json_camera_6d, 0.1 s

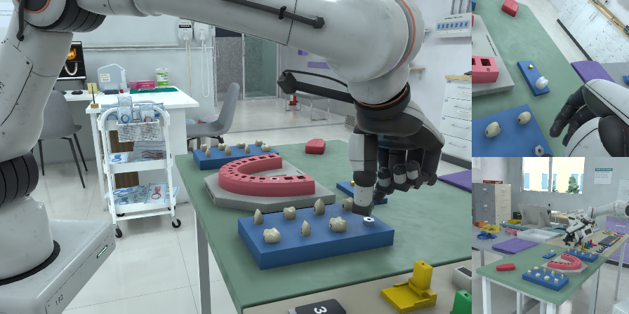R 220 83 565, 2 96 28, 64 -23 73, 14, tips 24 41 155, 24 92 156, 9 62 106, -14 57 94, -30 56 85. Base. Camera 301, -2 -96 -28
{"arm": {"position": [0.220, 0.083, 0.565], "rotation": [-0.768, -0.166, 0.619, 0.640, -0.229, 0.733], "gripper": 0.014, "thumb": [0.024, 0.041, 0.155], "index": [0.024, 0.092, 0.156], "middle": [0.009, 0.062, 0.106], "ring": [-0.014, 0.057, 0.094], "little": [-0.030, 0.056, 0.085]}, "base": [0.000, 0.000, 0.000]}

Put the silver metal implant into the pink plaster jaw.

{"arm": {"position": [0.220, 0.103, 0.571], "rotation": [-0.763, -0.168, 0.624, 0.646, -0.228, 0.729], "gripper": 0.014, "thumb": [0.024, 0.041, 0.155], "index": [0.024, 0.092, 0.156], "middle": [0.009, 0.062, 0.106], "ring": [-0.014, 0.057, 0.094], "little": [-0.029, 0.055, 0.084]}, "base": [0.000, 0.000, 0.000]}
